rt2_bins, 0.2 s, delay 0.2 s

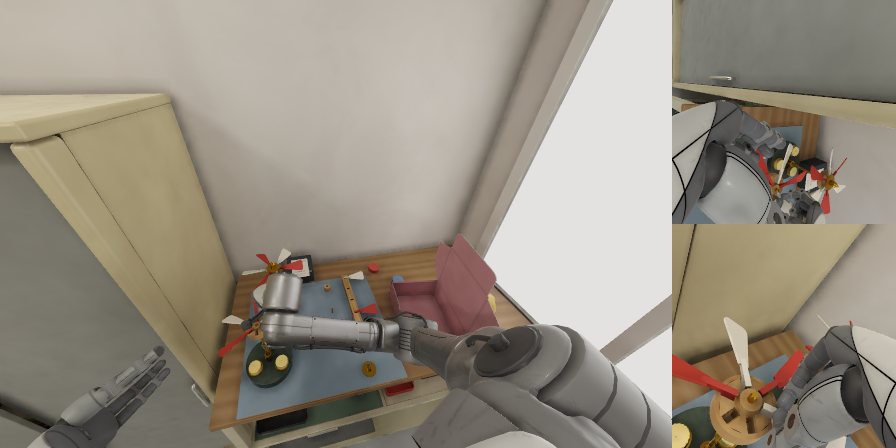R 565 -92 1035, 2 4 -100, 100 10 2, 0, tips 18 44 123, 19 59 124, 7 49 67, -12 47 60. L 466 115 1212, 54 -84 -1, -45 -30 84, 104, tips 9 10 133, 25 -112 135, 6 -113 135, -11 -113 131. Base. Camera 129 -47 1627, 69 -45 -56, -55 -84 0

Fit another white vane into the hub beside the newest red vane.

0 131 129 128 129 127 155 255 128 128 128 128 128 128 128 128 128 128 128 128 128 128 128 128 128 128 0 128 128 128 128 128 128 128 128 128 128 128 128 128 128 128
